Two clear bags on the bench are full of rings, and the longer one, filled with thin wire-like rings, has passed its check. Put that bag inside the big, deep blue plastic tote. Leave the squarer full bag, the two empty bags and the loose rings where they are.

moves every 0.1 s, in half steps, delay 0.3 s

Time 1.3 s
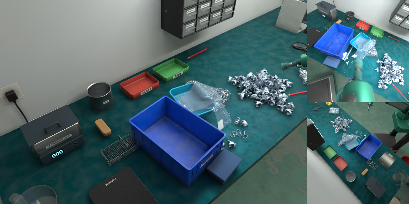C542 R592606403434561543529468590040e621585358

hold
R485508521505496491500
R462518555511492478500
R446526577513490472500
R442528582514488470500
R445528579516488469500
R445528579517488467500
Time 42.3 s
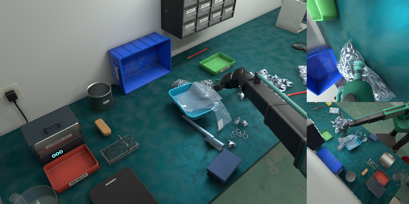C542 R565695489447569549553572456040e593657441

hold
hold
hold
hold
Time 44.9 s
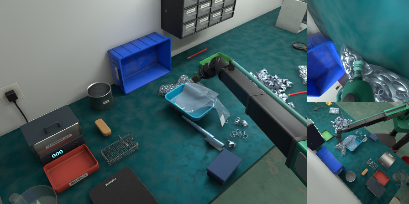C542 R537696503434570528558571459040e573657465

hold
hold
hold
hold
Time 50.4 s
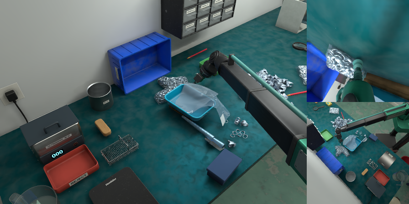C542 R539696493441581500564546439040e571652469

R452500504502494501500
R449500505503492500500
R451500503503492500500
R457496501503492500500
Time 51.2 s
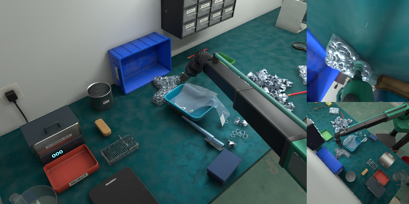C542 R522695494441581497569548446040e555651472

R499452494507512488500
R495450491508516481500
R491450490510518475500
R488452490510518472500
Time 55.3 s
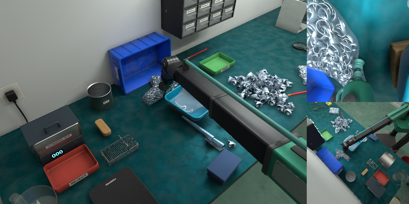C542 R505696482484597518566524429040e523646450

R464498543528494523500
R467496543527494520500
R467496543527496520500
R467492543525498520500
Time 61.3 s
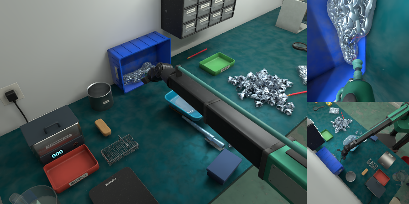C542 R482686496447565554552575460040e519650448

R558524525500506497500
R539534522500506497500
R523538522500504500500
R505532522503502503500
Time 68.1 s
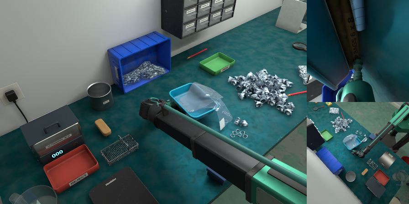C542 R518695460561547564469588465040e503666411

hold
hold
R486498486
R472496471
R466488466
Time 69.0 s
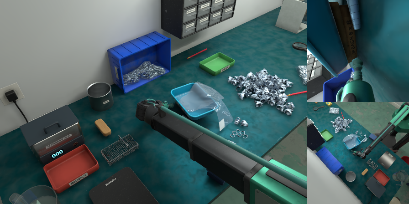C542 R512693456561547564469588465040e499665406

R469452497504500511500
R476460506507498519500
R481468513509498526500
R486476517511498530500
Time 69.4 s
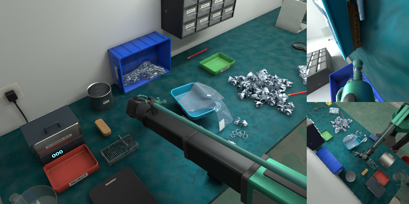C542 R504684452560548564466588466040e492656403

R489478519513496531500
R491478521513496534500
R491476521513498534500
R491478521513498534500
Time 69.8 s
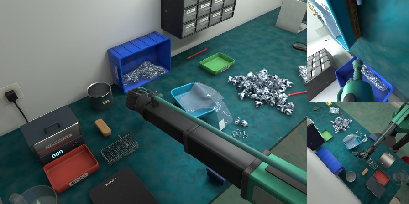C542 R500676456547554570448581472040e493646403

R489478522513496534500
R491478521512496533500
R489478519512496533500
R489480519513496534500
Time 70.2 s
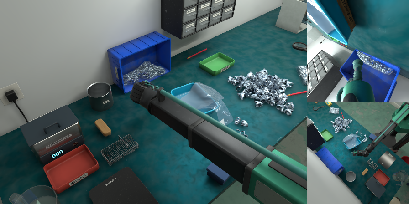C542 R498671460530557576428566479040e499640404

R491480521513498534500
R491478521513498534500
R489478522513496534500
R491480521512496533500
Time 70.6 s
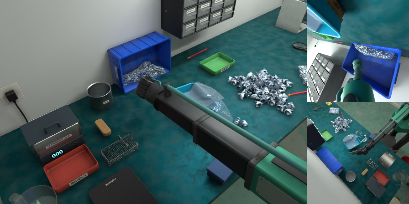C542 R496667465514555582414548482040e504637405

R491480521509498533500
R492484522506500534500
R494490523502498535500
R498496524497498534500
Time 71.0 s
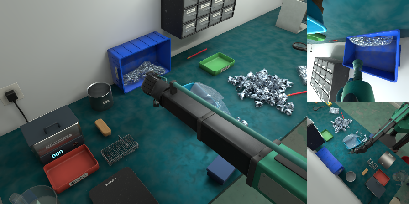C542 R494663469500550586406529484040e507636407

R501496524495500535500
R498498524492500535500
R498498524492498535500
R498498524493498536500
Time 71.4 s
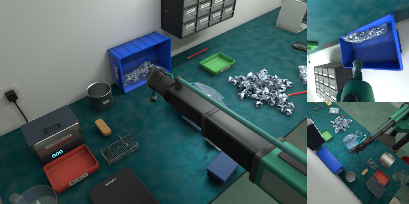C542 R493661474487548587401503484040e512635411

R496498523493500536500
R499500523492500535500
R501500524493498536500
R498498524495498535500
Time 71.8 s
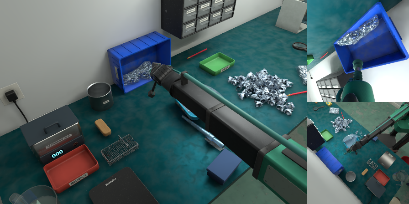C542 R492660480473548584405475484040e517635417

R498496524493500533500
R498496524493500536500
R496498523493498536500
R498498524493498536500
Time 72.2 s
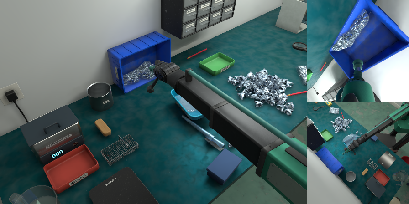C542 R492660486459542581416447486040e523637425

R498498524493500536500
R498500522493500533500
R498500522494500532500
R495498527494500532500
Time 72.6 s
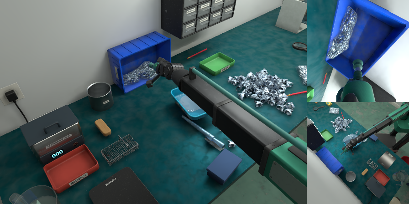C542 R491660490449535579432428488040e526639429

R490496531497500529500
R487496534501500527500
R485498537504500524500
R484498538505502522500
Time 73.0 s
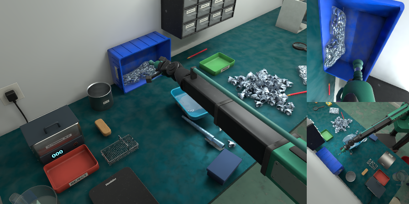C542 R490659496442525578450414491040e529643435

R478498542505502522500
R473500548505502522500
R468500554503502518500
R465500554502500510500
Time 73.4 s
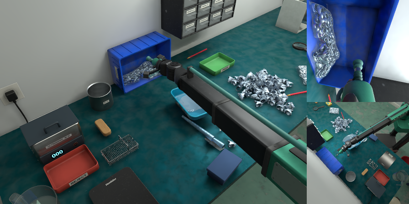C542 R486659505440511579469406489040e526650445

R464500553503500505500
R461500553
R459502552
R459500552
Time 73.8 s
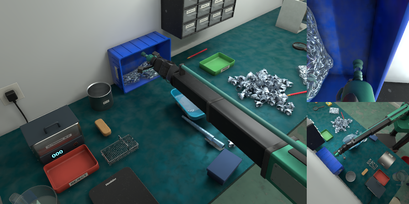C542 R480659516439504579477404487040e521653454

R469500544
R485502521
hold
hold
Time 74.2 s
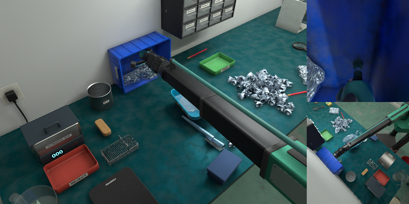C542 R470660528440503580477404487040e510654468

hold
R496498505
R492496509
R491496511
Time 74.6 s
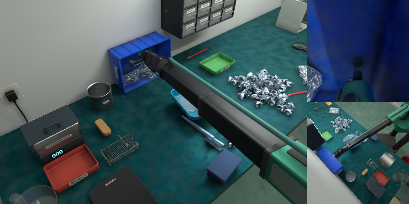C542 R470660529440503580478404487040e510654468

R494498511
R495496509498500499500
R496496505
R497494503498500499500
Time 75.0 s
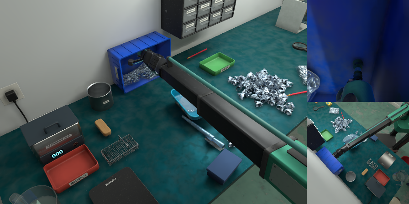C542 R468659531439503580477404486040e508654470

R499494502
R499492502498500499500
R499492502496500499500
hold
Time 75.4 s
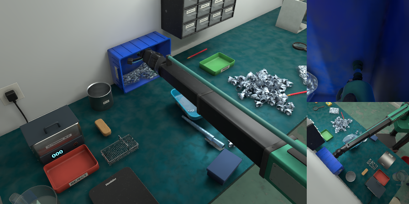C542 R468658531440504580477404487040e508652471

R499494502498500499500
hold
hold
R497496500497500497460
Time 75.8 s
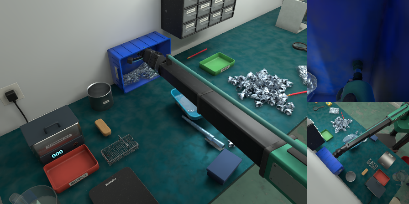C542 R468658531440505580477403488040e508651471

hold
hold
hold
hold
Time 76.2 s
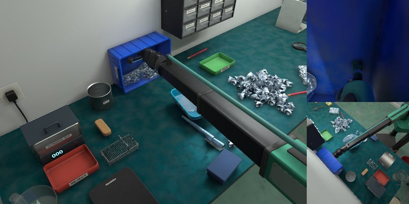C542 R468657531440504580477404488040e508651471

hold
hold
hold
hold
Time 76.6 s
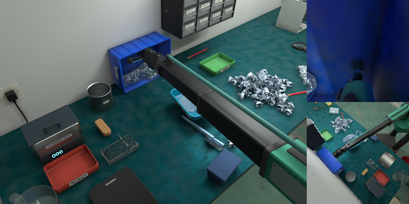C542 R468657531440504580477404487000e508652471

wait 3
R498496499
R502496494
R506496489495500496500
R510496485494500495500
R511494483494500495500
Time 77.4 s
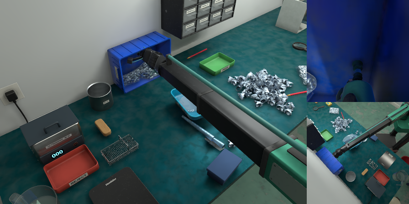C542 R468658531440504580477404488000e508651471

R511492481
R512494479495500496500
R516496477
R518496476494498495500
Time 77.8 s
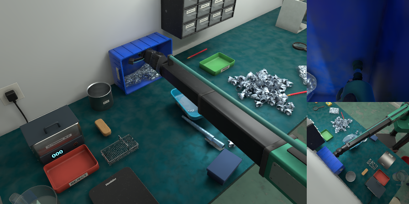C542 R470658529440507580475404490000e510651469

R517496473
R518496476495500496500
R511496483
hold
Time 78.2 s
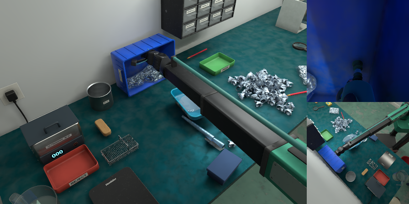C542 R474658524439509579474404491000e513650464

hold
hold
R514496480
R526496462
R533496454
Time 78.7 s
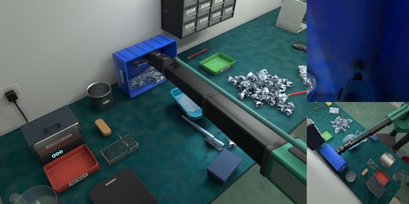C542 R475658522440509579474404491000e515649461

R531498456495500496500
R531498456
R531496456
R531496456
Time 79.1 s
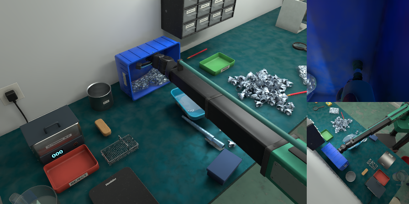C542 R480657516440509579474404491000e520649455

R530498457
R529498459495500496500
R526498462
R523498470492500494500
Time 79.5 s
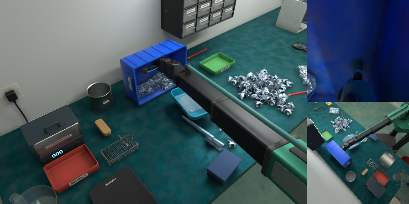C542 R487657507440510579474404492000e526649446

R515498479489500491500
R504498493486500488500
R496502505485500487500
R490502515483500486500
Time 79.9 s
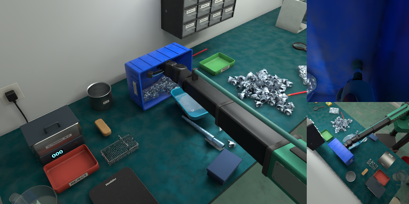C542 R493658499440513579472404495000e532647438

R486502520482500485500
R485504521479500485500
R485504521477500484500
R485506521477498484500
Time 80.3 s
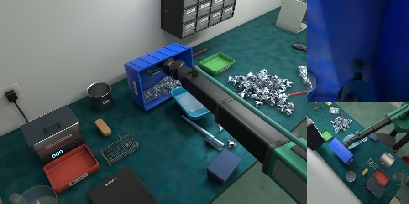C542 R491659501441524577465406503000e529643442

R484506523477498484500
R485508521477498484500
R485510521479500485500
R485510521479500485500
